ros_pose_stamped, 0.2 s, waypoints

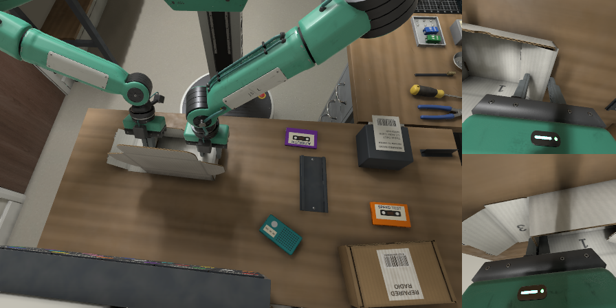R 566 -143 27, 51 -2 -86, 3 100 0, 2. L 571 54 63, 11 -2 -99, 3 100 -1, 39. Base. Camera 857 179 752, -38 -9 -92, -10 99 -5
right_pose: {position: {x: 0.5658, y: -0.1431, z: 0.0266}, orientation: {x: 0.017, y: 0.964, z: -0.004, w: 0.265}}
right_gripper: {position: 0.0025}
left_pose: {position: {x: 0.5706, y: 0.0545, z: 0.0630}, orientation: {x: 0.017, y: 0.998, z: -0.007, w: 0.057}}
left_gripper: {position: 0.0392}
base: {forward: 0.0000, left: 0.0000, turn_left: 0.000}

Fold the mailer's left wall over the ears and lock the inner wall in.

right_pose: {position: {x: 0.5658, y: -0.1430, z: 0.0266}, orientation: {x: 0.016, y: 0.964, z: -0.004, w: 0.265}}
right_gripper: {position: 0.0001}
left_pose: {position: {x: 0.5754, y: 0.0542, z: 0.0527}, orientation: {x: 0.018, y: 0.989, z: -0.003, w: 0.144}}
left_gripper: {position: 0.0352}
base: {forward: 0.0001, left: -0.0001, turn_left: -0.001}
